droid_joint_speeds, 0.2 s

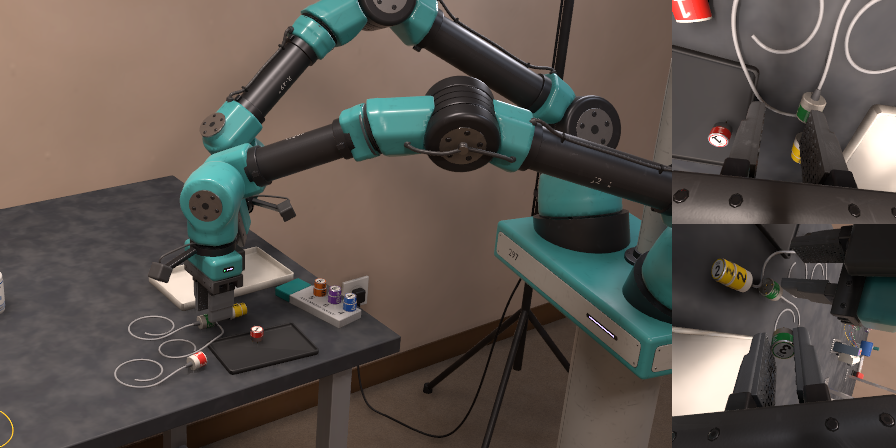R joints 1 51 82 63 31 -23, 754 -124 86, 48 68 -56, 32 46 83, 18. L joints -21 73 51 -20 66 -137, 789 -24 50, -2 0 -100, 20 -98 0, 32. Camera 1223 1405 875, -37 -83 -41, -92 38 5

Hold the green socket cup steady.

[0.13, -0.09, 0.18, 0.57, -0.19, -0.21, 1.00, -0.02, 0.37, -0.77, 0.04, 0.31, -0.14, 0.66]
